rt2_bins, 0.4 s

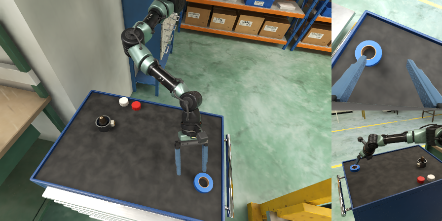R 657 206 67, 58 21 -78, 34 -94 0, 80. Camera 884 123 651, -62 -8 -78, -20 98 6

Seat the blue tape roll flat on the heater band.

0 140 166 112 128 127 136 0
